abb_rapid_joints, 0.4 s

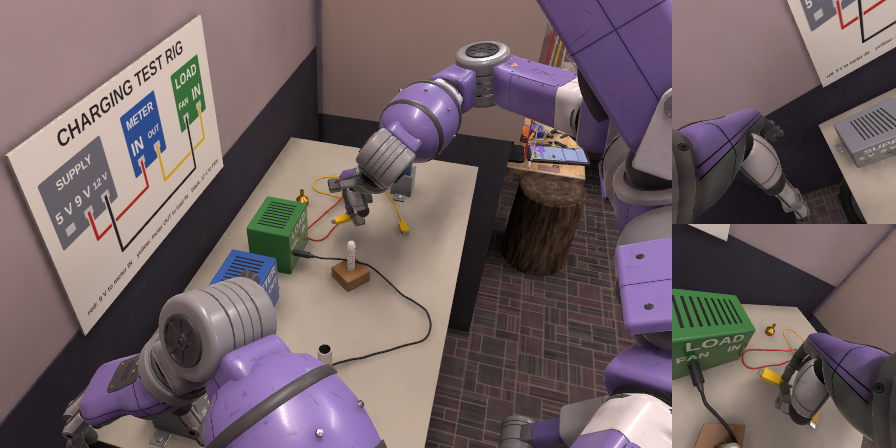R joints 113 46 -94 117 52 -107 126, 495 -214 66, -1 0 -100, 54 -84 -1, 0, tips 17 37 106, 19 52 108, 7 45 63, -10 42 56. L joints 93 62 -43 104 57 -86 40, 571 335 193, 0 0 -100, -99 -17 0, 96, tips 15 12 123, 21 -106 124, 4 -106 125, -13 -107 122. Torso joints 368. Base. Camera 295 587 732, 22 -74 -64, -96 -28 0
T_ROB_R: MoveAbsJ [112.9,46.0,-93.7,117.2,52.0,-107.4,126.4], vmax, fine, tool0;
T_ROB_R: g_MoveTo 0.0;
T_ROB_R: Set_thumb [17.4,37.3,106.3];
T_ROB_R: Set_index [19.0,52.3,107.7];
T_ROB_R: Set_middle [6.6,44.6,63.2];
T_ROB_R: Set_ring [-9.8,42.2,56.4];
T_ROB_L: MoveAbsJ [92.9,62.1,-42.6,103.9,57.1,-86.4,39.7], vmax, fine, tool0;
T_ROB_L: g_MoveTo 96.0;
T_ROB_L: Set_thumb [15.1,12.0,123.1];
T_ROB_L: Set_index [21.1,-105.7,124.2];
T_ROB_L: Set_middle [4.0,-106.2,125.3];
T_ROB_L: Set_ring [-12.5,-106.9,121.5];
Set_torso [368.0];
Set_base [0.0,0.0,0.0];

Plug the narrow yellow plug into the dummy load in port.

T_ROB_R: MoveAbsJ [116.4,36.3,-99.3,105.7,62.0,-109.7,143.0], vmax, fine, tool0;
T_ROB_R: Set_thumb [18.4,43.4,103.1];
T_ROB_R: Set_index [20.4,46.6,104.3];
T_ROB_R: Set_middle [6.6,44.2,63.2];
T_ROB_R: Set_ring [-9.8,41.4,56.9];
T_ROB_L: MoveAbsJ [92.7,62.1,-42.7,103.9,57.1,-86.1,39.7], vmax, fine, tool0;
Set_torso [369.0];
Set_base [0.2,0.0,0.0];
